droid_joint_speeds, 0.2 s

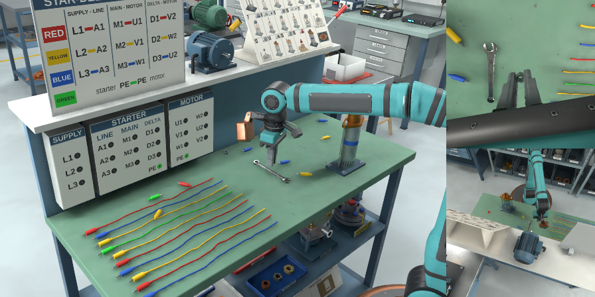R joints -26 -4 104 0 80 1, 561 241 99, 0 0 -100, -41 91 0, 12. Base. Camera -304 1097 811, 70 -53 -48, -60 -80 2

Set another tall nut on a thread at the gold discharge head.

[0.34, -0.19, -0.01, 0.01, 0.22, -1.67, 0.93, 0.000, 0.000, 0.00]
